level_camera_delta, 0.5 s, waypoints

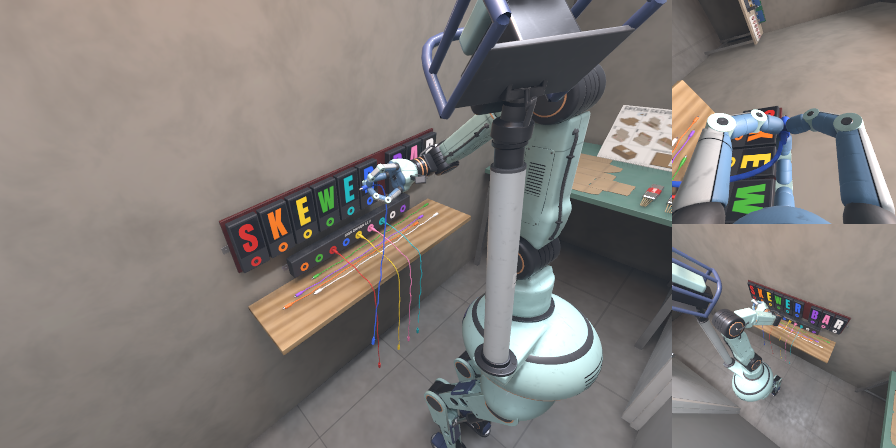R 40 406 757, -92 7 -39, -31 -74 59, 7, tips 0 -10 131, 10 6 131, -11 6 132. Base. Camera 1661, -6 56 83, 99 10 0

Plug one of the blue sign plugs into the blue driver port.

R517620529466487492493t499513490i483490485m521489481 B500500500
